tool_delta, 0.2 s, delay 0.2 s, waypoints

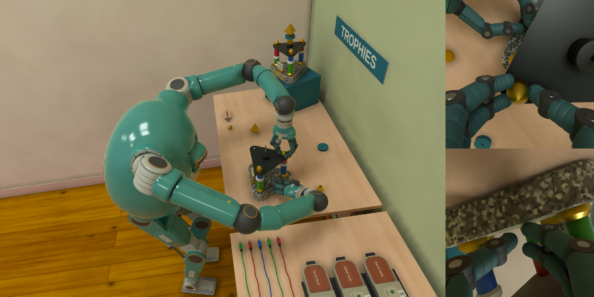R 117 997 868, -50 40 77, -86 -26 -43, 3, tips 0 -11 146, 12 10 147, -12 10 147. L 150 881 931, -1 100 1, -87 -1 49, 14, tips 0 16 145, 12 -14 146, -12 -15 147. Base. Camera 1056, -8 66 74, 99 11 0

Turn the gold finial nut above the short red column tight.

R503499501500502500498t500500499i500496499m500500499 L499499500500500556487t500484494i500510496m500512495 B500500500
